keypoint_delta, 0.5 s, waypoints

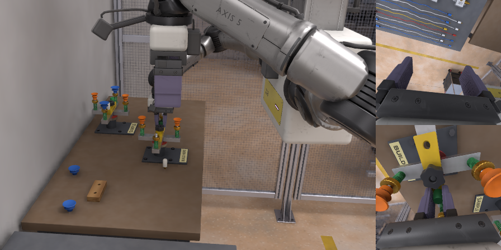R -82 618 1432, 0 100 0, -100 0 5, 18. L -25 206 619, 0 100 0, -4 0 100, 94. Base. Camera 1592, 1 40 92, 100 -4 0

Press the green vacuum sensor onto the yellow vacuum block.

R500496500483500501517500499 L500499499500500501500499501 B500499500
